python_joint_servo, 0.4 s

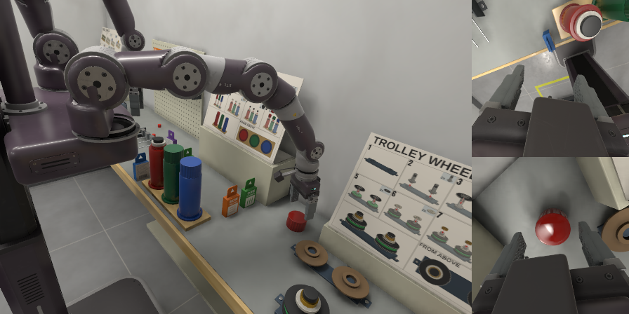R joints 24 84 -3 59 1 33 -1, 567 -409 81, 12 -5 -99, -40 -92 -1, 84. L joints -13 -12 41 129 3 22 -21, 260 138 293, -1 -2 -100, -52 -85 2, 78. Torso joints 855. Base. Camera -92 -739 598, 62 63 -46, 74 -66 10
right.servo_j([0.411, 1.459, -0.046, 1.023, 0.010, 0.575, -0.011])
right.gripper.move(0.084)
left.servo_j([-0.227, -0.216, 0.721, 2.259, 0.046, 0.381, -0.366])
left.gripper.move(0.078)
torso.move(0.855)
base.move(0.000, 0.000, 0.000)

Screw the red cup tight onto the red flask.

right.servo_j([0.410, 1.460, -0.047, 1.022, 0.008, 0.574, -0.009])
left.servo_j([0.280, -0.250, 0.712, 2.313, 0.005, 0.378, -0.524])
